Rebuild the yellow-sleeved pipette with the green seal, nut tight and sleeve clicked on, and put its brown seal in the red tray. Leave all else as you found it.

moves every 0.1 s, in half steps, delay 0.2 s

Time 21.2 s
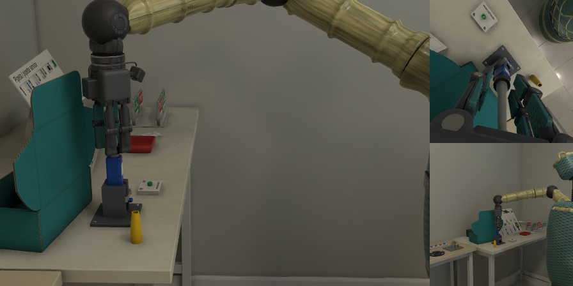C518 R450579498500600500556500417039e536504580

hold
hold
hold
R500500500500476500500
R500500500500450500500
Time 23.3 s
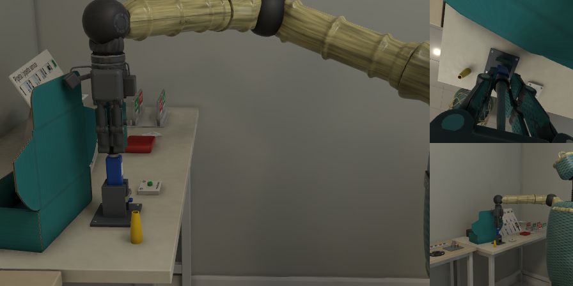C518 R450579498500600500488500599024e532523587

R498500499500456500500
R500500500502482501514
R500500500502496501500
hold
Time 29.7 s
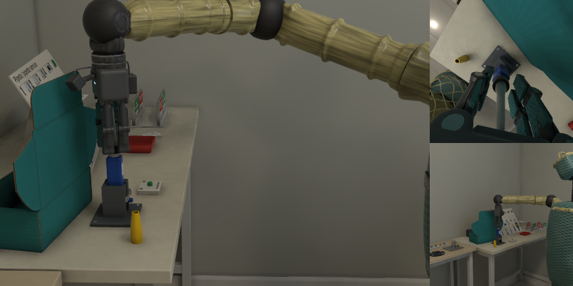C518 R451578497500600500468500595038e531525587

R500498500499602502500
R500500500499602502500
R500500500500602500500
R501500498500602500500e502482494
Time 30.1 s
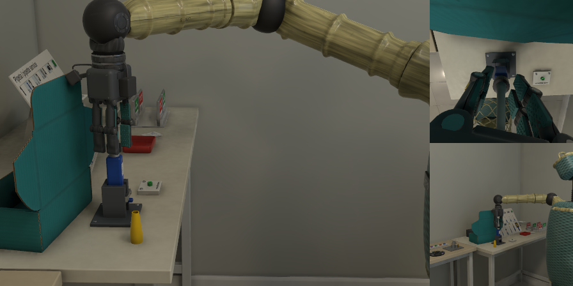C518 R450578498500600500543500591038e533520586

R500498497500602500500
R501498498500604500500
R500500500500606500500
R500500500499606502500
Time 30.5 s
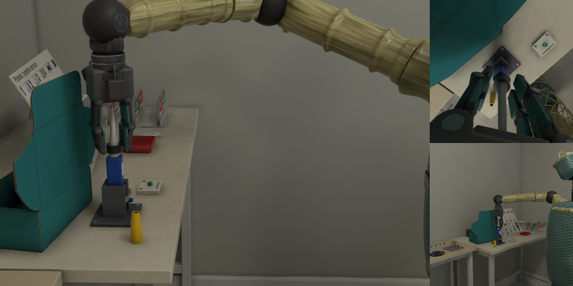C518 R450578498500600500593500536038e533516585

R500498500499606502500
R501498498500608500500
R500498497500602500500
R500500500500580500500
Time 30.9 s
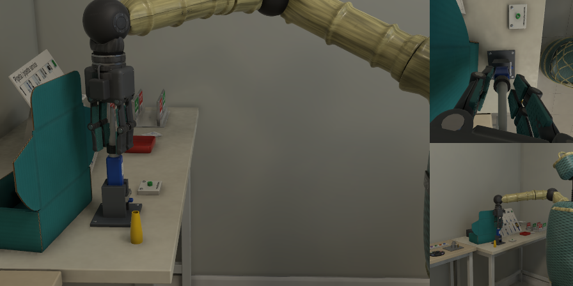C518 R450578498500600500591500458038e535510583

R500498500500554500500
R500500500500528500500
hold
hold
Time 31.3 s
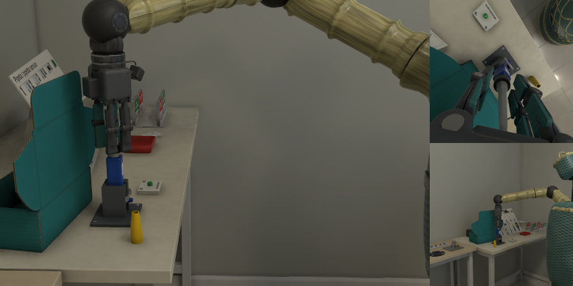C518 R450578498500600500557500418038e536505581

R500498500500500500462
hold
R501500498
hold
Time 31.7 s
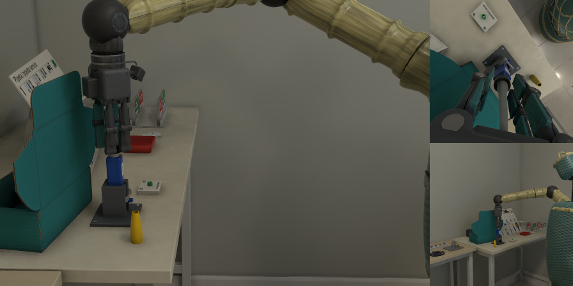C518 R450578498500600500555500417027e536504581

hold
hold
R500500500500476500500e496516507
R500500500500450500500
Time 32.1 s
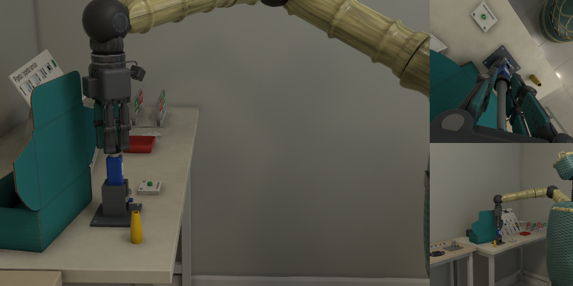C518 R450578498500600500556500417025e536504581

R500500500500426500500
R500500500500404500500
R501500498501394498500
R500500500501394498500
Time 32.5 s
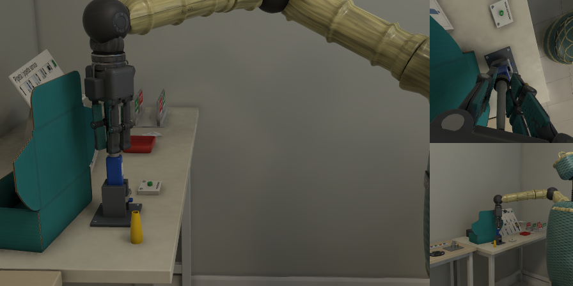C518 R450578498500600500585500448025e535508583

R500500500500394500500
R500500500500394500500
R500500500500394500500
R500500500503396500500
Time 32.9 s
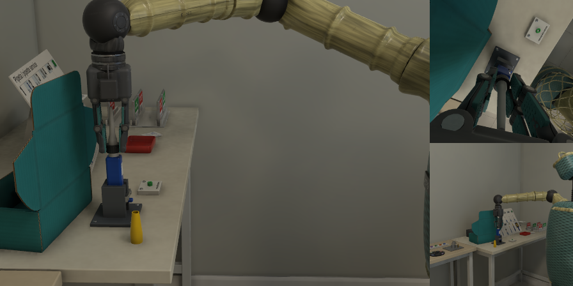C518 R450578498500600500597500524025e534514585

R500500500503398500500
R500500500501398498500
R500500500500398500500e493526505
R500500500500396500500
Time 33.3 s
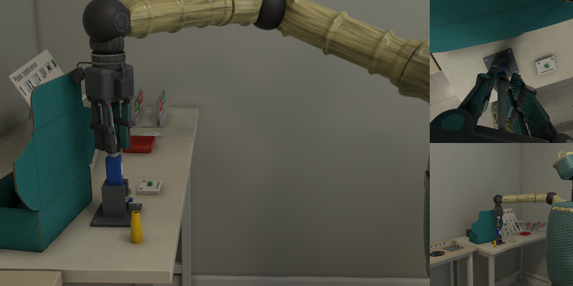C518 R450578498500600500553500585025e533518586

R500500500503398500500
R501500498503398500500
R500500500502410501500
R500500500500430500500
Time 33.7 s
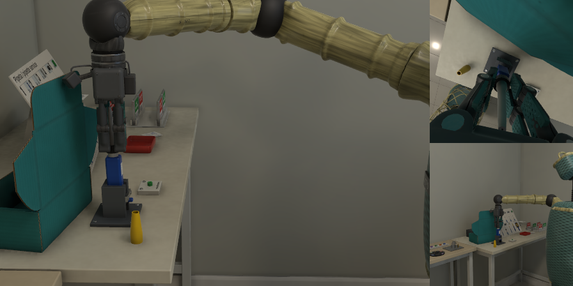C518 R450578498500600500479500598025e532523587

R500500500500456500500
R500500500503482500513
hold
R500500500502500501500
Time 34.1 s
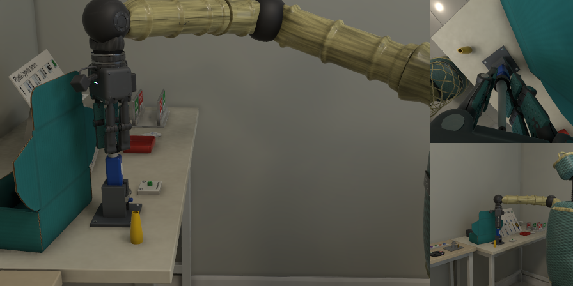C518 R450578498500600499439501579025e531526587

hold
hold
R501500498500514500500
R500500500500536500500e500500500
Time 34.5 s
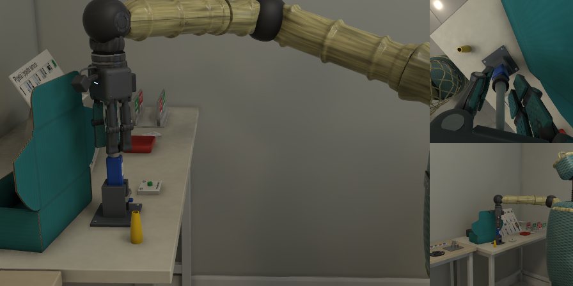C518 R450578498500600500438500579038e531526587

R500498500500562500500
R500498500500586500500
R501498498500598500500
R500500497500602500500
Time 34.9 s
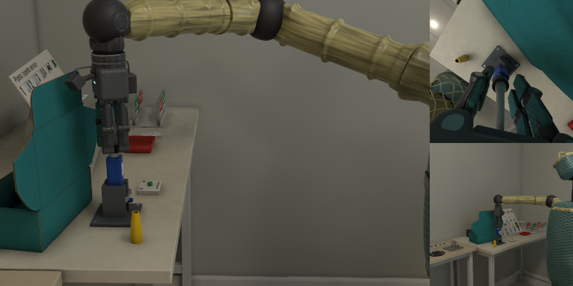C518 R450578498500600500468500595038e531525587

R498500499499602502500
R500500500499602502500e504484498
R500498500500602500500
R501500498500602500500
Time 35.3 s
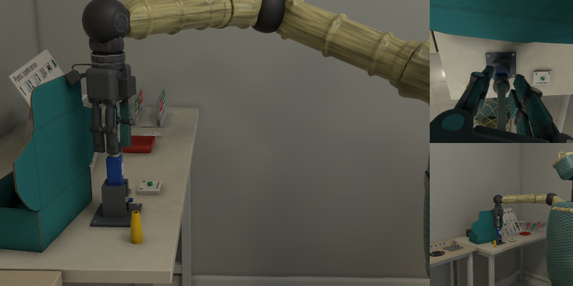C518 R450578498500600500543500590038e532520586

R501500498500602500500
R501498498500602500500
R500498500500606500500
R500498500499608502500
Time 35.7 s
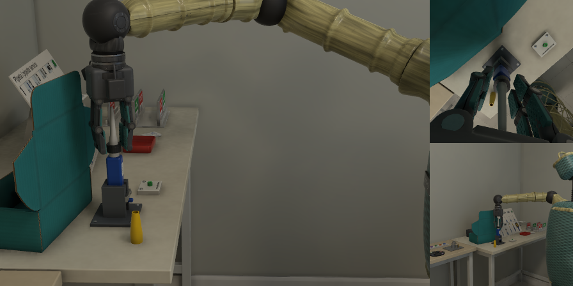C518 R450578498500600500593500536038e533516585

R500498500499608502500
R500498500500606500500e505478491
R500500500500600500500
R501502498500582500500
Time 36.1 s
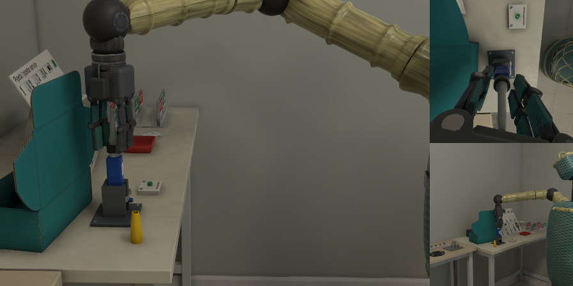C518 R450578498500600500591500458038e535509583

R501498498500556500500
R500498500500528500500
hold
hold
